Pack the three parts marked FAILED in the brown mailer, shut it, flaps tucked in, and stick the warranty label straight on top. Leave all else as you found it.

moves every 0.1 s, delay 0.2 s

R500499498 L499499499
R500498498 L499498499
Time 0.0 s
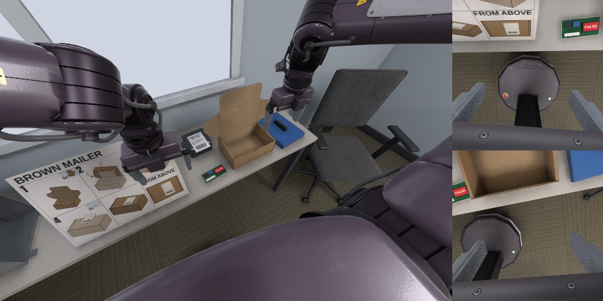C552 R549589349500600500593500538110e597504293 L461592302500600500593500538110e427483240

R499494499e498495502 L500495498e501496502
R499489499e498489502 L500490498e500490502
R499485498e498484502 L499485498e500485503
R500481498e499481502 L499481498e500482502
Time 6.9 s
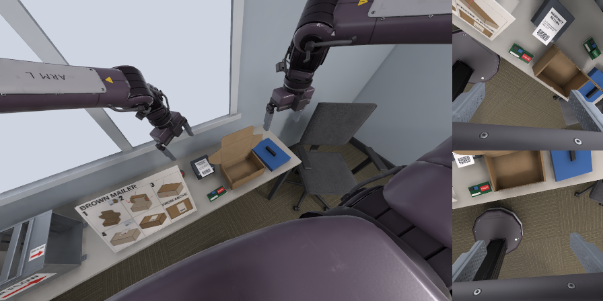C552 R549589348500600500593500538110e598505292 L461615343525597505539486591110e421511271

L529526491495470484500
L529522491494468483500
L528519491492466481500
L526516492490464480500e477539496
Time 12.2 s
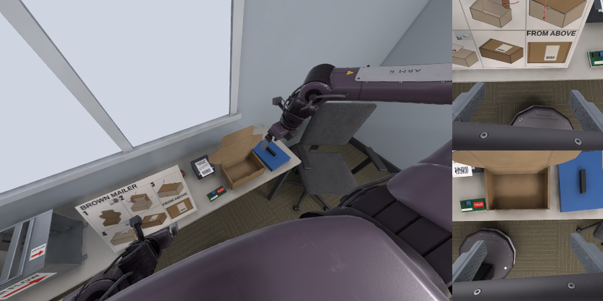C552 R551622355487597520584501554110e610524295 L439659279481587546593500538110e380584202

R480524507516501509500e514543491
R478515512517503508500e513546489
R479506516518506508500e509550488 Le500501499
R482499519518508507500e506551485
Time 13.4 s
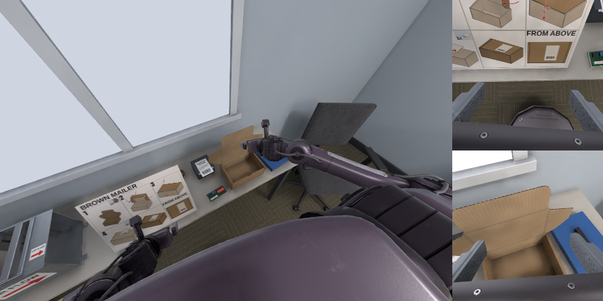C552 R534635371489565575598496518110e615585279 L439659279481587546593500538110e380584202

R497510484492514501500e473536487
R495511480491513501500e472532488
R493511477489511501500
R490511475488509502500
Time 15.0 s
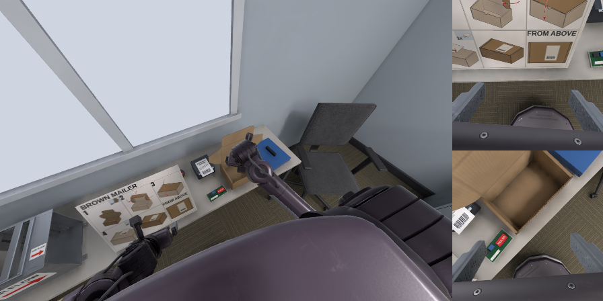C552 R520647342508594534598500478110e578621263 L439659279481587546593500538110e381584202

hold
hold
hold
R501499499
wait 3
B505504503
B515511507
B525519513
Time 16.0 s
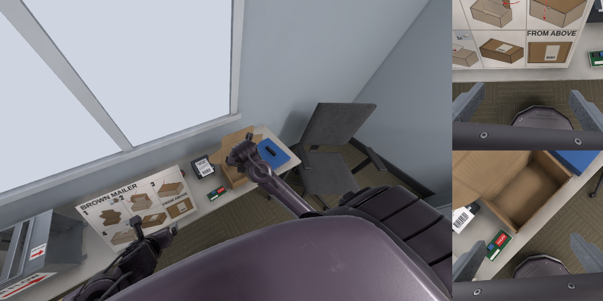C552 R520647342508594533598500478110e578621263 L439659279481587546593500538110e381584202

B534526517
B542532521
B547537523
B549539525
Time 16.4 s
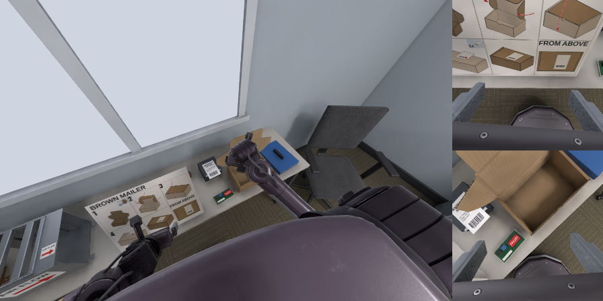C552 R519647343507594534598500478110e575621265 L438659280481586547593500538110e379584203

R501499497 B549538525
B547537524
B542534522
B536529519
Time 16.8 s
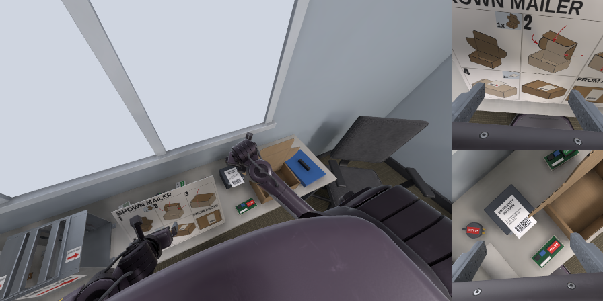C552 R520647342508594533598500478110e578621263 L439659279481587546593500538110e382584202

B529522515
B520515510
B510507505
hold
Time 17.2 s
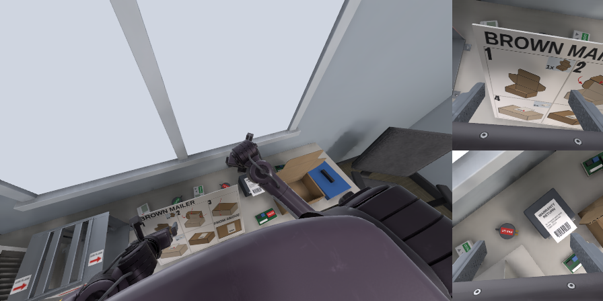C552 R521647341508594533598499478110e580621262 L439659279482587546593500538110e382584202

hold
hold
hold
hold
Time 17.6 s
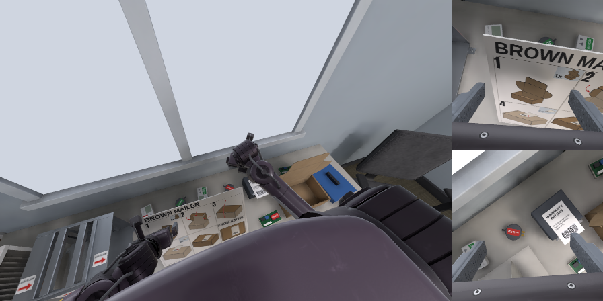C552 R521647342508594534598500478110e578621262 L439659279481587547593500538110e381584202

R498500501
hold
hold
hold
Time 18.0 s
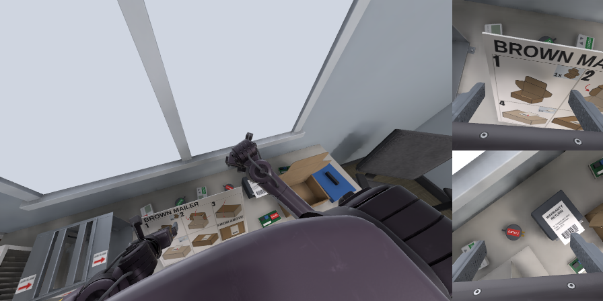C552 R520647342508594533598500478110e578621263 L439659279481587546593500538110e381584202

R500505501500494499474 L492492505503500499474
R497510504500488498500 L481485512505501497500
R496512504500486498500 L476483514504501496500
R496511504500486497500 L474483516502500496500
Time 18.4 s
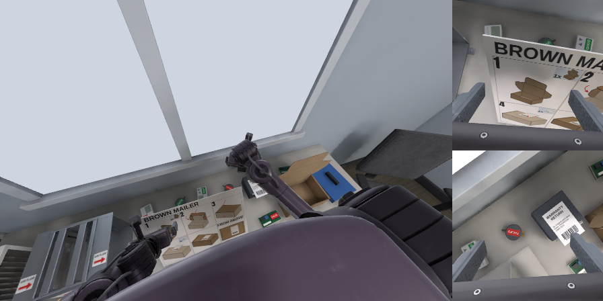C552 R520648343507594534598499482110e577621263 L437658281482586548593499538110e380583200

R496512503500486497500 L473485519501500497500
R497513504500484498500 L470493523498499496500
R497515504500483498500 L467502526495498496500
R496515505500482497500 L468515525492498496500
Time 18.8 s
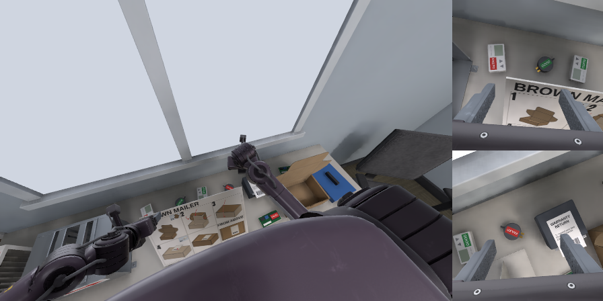C552 R518653345504594535600495503084e574623260 L426651289487584552593492537084e379576197

R496515505500482497500 L471526523490498496500
R496515504500482497500 L474533521489498496500
R497515503499482497500 L476536519489498497500
R497515504499482498500 L477537517489498497500
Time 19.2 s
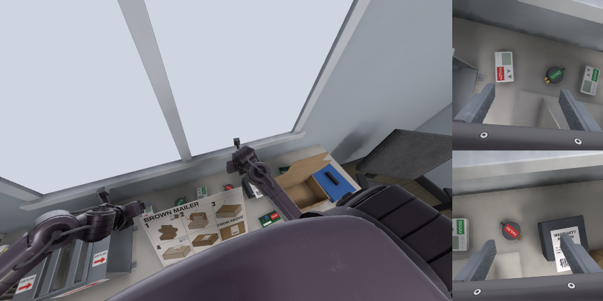C552 R516660347498594534595491530084e569624255 L412657300491590542591490541084e380582205

R497515503499482498500 L478537517489498497500
R497515503499482498500 L480538517489498498500
R497515504499482498500 L482541515489497498500
R497515504499482498500 L485543512489496498500
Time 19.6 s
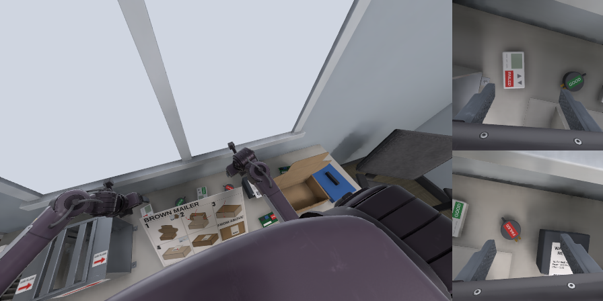C552 R514667349493595531583488555084e563625253 L401673308496596526589492545084e385592218

R498515503499482498500 L487544509488496498500
R498515502499482498500 L489542504489496498500
R498515502498482499500 L490537498492496499500
R498515502498482499500 L493523496496497500500
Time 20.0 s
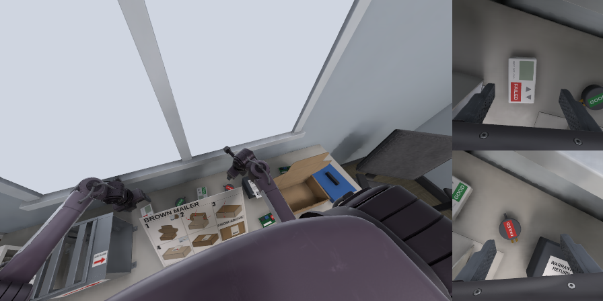C552 R513674350488596527564487576084e557626254 L394693314499600508586497550084e394599237

R497515501499482499500
R498516499498482499500 L499499498500499501500
R499516498498483499500
R499517498498483499500
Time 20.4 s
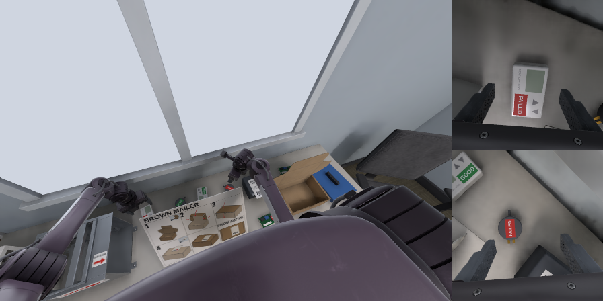C552 R511681351483596520540488591084e553626257 L391703314500600500585499553084e401600246

R499518497497482499500
R499518495497482499500 L501499499
R499518493497482500500
R500519492496482500500
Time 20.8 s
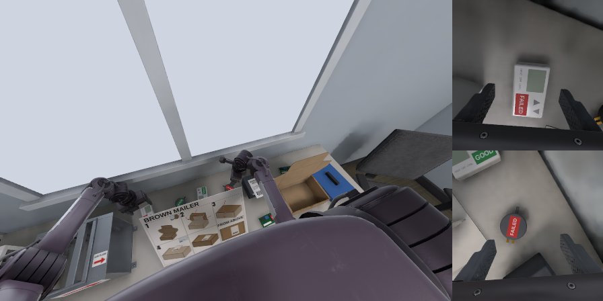C552 R510689351480597511513491599084e551626263 L391703314500600500584500554084e400600246

R500519493496482500500
R499519494496482500500
R500517494497483500500
R500511496498490500500
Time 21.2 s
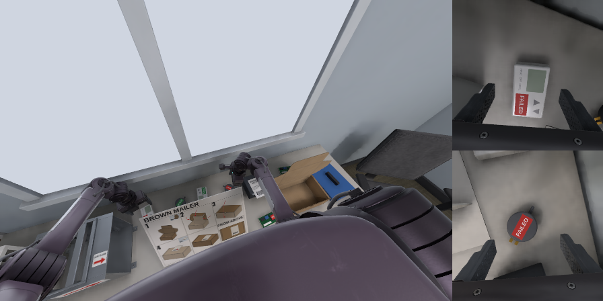C552 R509698348479598500486497599084e552625270 L391703314500600500584500554084e400600246

hold
R501499498500500500500
hold
hold
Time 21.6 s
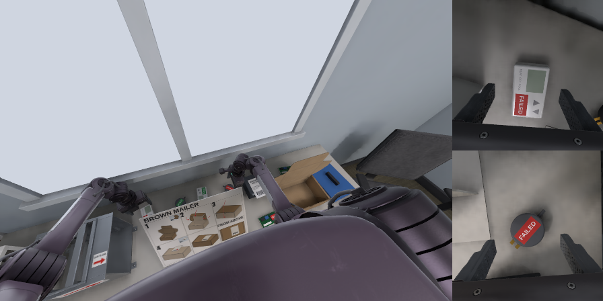C552 R509703346480598494470500595084e552624275 L391703313500600500584500554084e400600246

hold
L502499500
hold
hold
